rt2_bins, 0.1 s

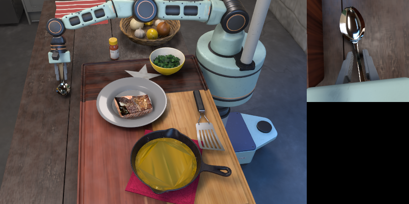R 817 143 919, 4 51 -86, 99 13 12, 22. Camera 576 1162 1785, -11 -69 -71, -99 15 1

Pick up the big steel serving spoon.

0 128 128 127 128 128 128 183
